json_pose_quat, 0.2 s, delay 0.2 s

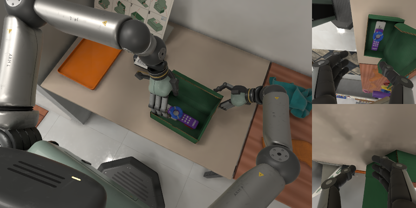R 666 -162 63, -14 72 -68, -92 -35 -17, 39, tips 0 -29 145, 23 27 146, 0 27 146, -23 27 147. L 444 -20 272, -7 -36 -93, 100 2 -9, 76, tips 0 47 145, 23 -46 147, 0 -46 147, -23 -46 146. Base. Camera 186 -109 942, 32 17 -93, 53 -85 2
{"right": {"position": [0.666, -0.162, 0.063], "rotation": [0.288, -0.772, 0.495, 0.276], "gripper": 0.039, "thumb": [0.000, -0.029, 0.145], "index": [0.023, 0.027, 0.146], "middle": [0.000, 0.027, 0.146], "ring": [-0.023, 0.027, 0.147]}, "left": {"position": [0.444, -0.020, 0.272], "rotation": [0.100, 0.683, 0.707, -0.157], "gripper": 0.076, "thumb": [0.000, 0.047, 0.145], "index": [0.023, -0.046, 0.147], "middle": [0.000, -0.046, 0.147], "ring": [-0.023, -0.046, 0.146]}, "base": [0.000, 0.000, 0.000]}

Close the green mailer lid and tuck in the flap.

{"right": {"position": [0.660, -0.065, 0.055], "rotation": [0.288, -0.772, 0.496, 0.274], "index": [0.023, 0.028, 0.146], "middle": [0.000, 0.027, 0.147], "ring": [-0.023, 0.028, 0.147]}, "left": {"position": [0.477, 0.005, 0.333], "rotation": [0.142, 0.662, 0.699, -0.231], "gripper": 0.079, "thumb": [0.000, 0.049, 0.145], "index": [0.023, -0.047, 0.147], "middle": [0.000, -0.048, 0.147], "ring": [-0.023, -0.047, 0.146]}}
